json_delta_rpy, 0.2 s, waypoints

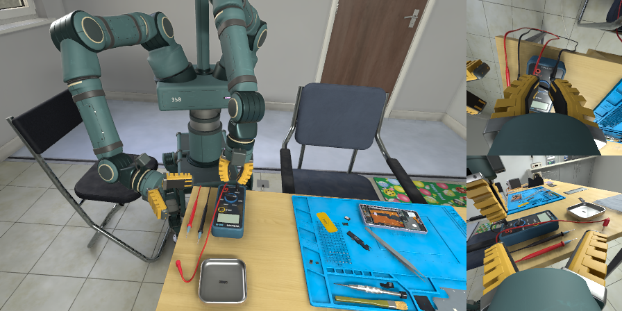R 651 -118 807, 51 84 -18, 85 -52 0, 87. L 614 22 828, 5 -12 -99, 23 97 -11, 17. Camera 1156 -97 1272, -81 17 -56, 18 98 4

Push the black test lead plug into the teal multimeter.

{"right": {"position": {"x": 0.1, "y": -0.1, "z": -0.1}}, "left": {"position": {"x": -1.2, "y": -4.8, "z": -1.0}, "rotation": {"roll": 0.5, "pitch": 4.0, "yaw": -0.5}, "grip": 0.00}}
